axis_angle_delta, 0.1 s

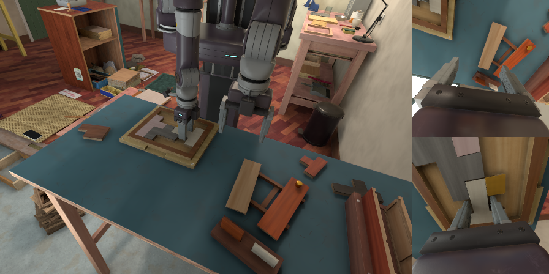R 334 -32 849, 1 0 -100, -99 11 -1, 45. L 479 171 1023, 0 0 -100, 0 100 0, 94. Base. Camera 941 182 1372, -75 -17 -64, -28 96 8

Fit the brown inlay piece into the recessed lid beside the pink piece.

right position: 0.0 -0.1 0.6; rotation: 0.03 0.94 -0.34 0.1
left position: 0.0 0.0 0.0
base: 0.0 0.0 0.0
